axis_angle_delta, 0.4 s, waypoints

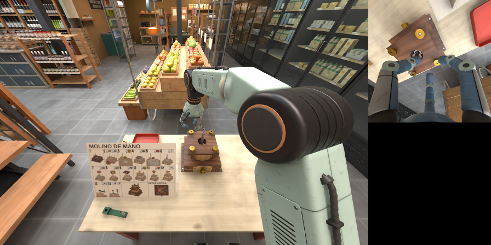R 524 167 283, 0 0 -100, 86 50 1, 41, tips 0 -28 146, 25 14 146, -25 15 146. Base. Head 0 41. Camera 59 210 717, 75 0 -66, 0 -100 0

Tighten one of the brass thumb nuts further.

position: -1.5 0.0 -0.3; rotation: -0.01 0.00 1.00 32.3; gripper: 4.1; index: 0.0 -0.1 0.0; middle: -0.1 0.1 0.0
base: 0.0 0.0 0.0
